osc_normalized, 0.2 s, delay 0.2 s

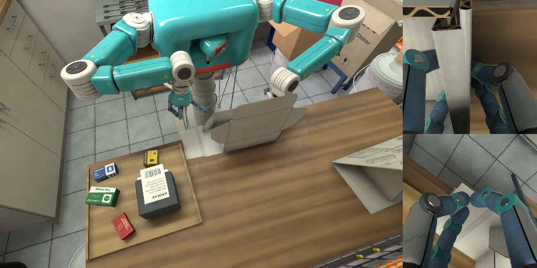R 365 -200 888, 4 -17 -98, 16 97 -16, 96, tips 0 -10 123, 10 0 123, 0 100 105, -10 0 123. L 478 151 815, 14 0 -99, -67 74 -10, 11, tips 0 5 123, 19 0 119, 0 -19 120, -5 0 122. Base. Camera 840 -234 1488, -51 12 -85, 29 96 -4

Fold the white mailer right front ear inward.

[0.057, -0.036, -0.130, -0.001, 0.012, 0.014, -0.53, 0.000, 0.000, 0.000, 0.000, 0.000, 0.000, 0.000, 0.000, 0.000, 0.000, 0.000, 0.000, 0.000, 0.000, 0.000, 0.000, 0.000, 0.000, 1.00, 0.000, 0.000, 0.000, 0.000, 0.000, 0.000, 0.000, 0.000, 0.000, 0.000, 0.000, 0.000, 0.000, 0.000, 0.000]
